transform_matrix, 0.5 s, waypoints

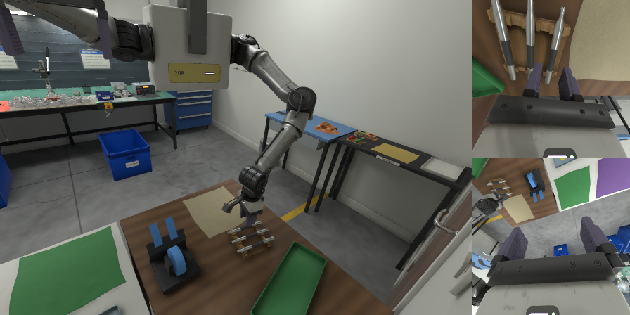R 531 -341 616, 0 0 -100, 0 -100 0, 94. L 471 65 76, 0 0 -100, -100 3 0, 32. Base. Camera 938 -286 644, -75 45 -48, 47 88 8
right matrix: 1.000 0.000 0.001 0.531 0.000 -1.000 -0.001 -0.341 0.001 0.001 -1.000 0.616; gripper: 0.094
left matrix: -0.033 -0.999 -0.002 0.471 -0.999 0.033 0.003 0.065 -0.003 0.002 -1.000 0.076; gripper: 0.032
base: 0.000 0.000 0.000

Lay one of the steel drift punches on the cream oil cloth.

right matrix: 1.000 0.000 0.001 0.530 0.000 -1.000 -0.001 -0.341 0.001 0.001 -1.000 0.616
left matrix: -0.033 -0.999 -0.002 0.471 -0.999 0.033 0.002 0.063 -0.002 0.003 -1.000 0.032
